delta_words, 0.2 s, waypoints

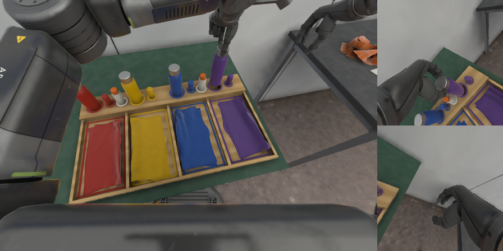R 385 293 458, 0 100 0, 0 0 100, 40, tips 15 19 124, 23 74 125, 6 74 125, -10 40 66, -21 39 59. L 113 300 449, 0 100 1, -11 1 -99, 31, tips 15 -23 124, 24 -70 126, 6 -70 125, -10 -43 56, -22 -42 51. Base. Head 0 57. Camera 1315, 0 88 47, 100 0 0

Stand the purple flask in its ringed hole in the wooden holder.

R right 0 tipaway 0 close 1t500500500m500500500r500500500l500500500 L down 5 away 1 tipaway 0 close 15t502476493i498513497m500512496r500500500l500500500 B500500500
